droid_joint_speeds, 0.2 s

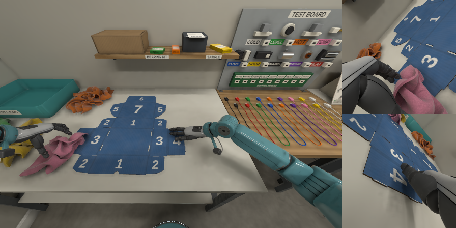R joints 49 37 -51 104 62 -56 -19, 505 -88 779, 10 9 -99, 41 90 12, 28, tips 55 104 74, 26 141 100, 4 153 102. L joints 36 104 -48 113 88 -27 7, 440 472 869, 1 0 -100, -98 18 -1, 93, tips 15 7 125, 21 -100 126, 4 -103 125. Torso joints 229. Base. Head 0 44. Camera 183 0 1287, 72 0 -69, 0 -100 0

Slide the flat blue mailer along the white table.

[-0.05, -0.03, -0.03, -0.10, -0.01, 0.08, -0.08, 0.71, 0.000, 0.000, 0.000, 0.000, 0.000, 0.000, 0.002, 0.004, -0.005, -0.12, -0.32, 0.00, -0.08, -0.58, 0.05, 0.45, 0.09, 0.000, -0.010, 0.002, 0.000, 0.007, 0.002, 0.000, 0.006, 0.000, 0.000, 0.000, 0.000, 0.00, 0.00, 0.00]
